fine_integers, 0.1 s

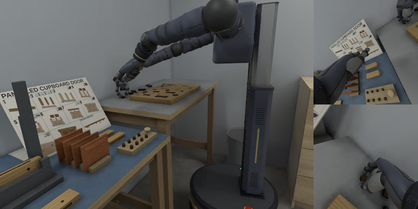R 682 65 858, 5 0 -100, 100 0 5, 23, tips 15 28 124, 23 66 126, 6 66 125, -10 40 66, -21 39 60. L 467 385 973, 0 0 -100, -100 0 0, 0, tips 64 -96 80, 23 -81 105, 5 -84 111, -13 -78 106, -32 -69 91. Base. Camera 92 1173 1133, 30 -91 -27, -95 -30 -5
68229,6467,85778,22019,21927,578,2284,1515,2805,12449,2348,6620,12584,620,6558,12519,-978,4028,6630,-2073,3896,5958,46671,38505,97258,-22177,22207,14,0,6417,-9604,7968,2325,-8065,10481,451,-8416,11084,-1340,-7800,10594,-3150,-6855,9109,0,0,0

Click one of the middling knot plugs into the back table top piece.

68242,6457,85781,22021,21925,578,503,1510,3122,12448,2349,6218,12567,621,6248,12518,-1059,4035,6576,-2040,3898,5937,46674,38503,97252,-22176,22206,16,0,6364,-9650,7920,2327,-8052,10478,448,-8421,11078,-1340,-7787,10590,-3160,-6920,9172,-13,0,-1
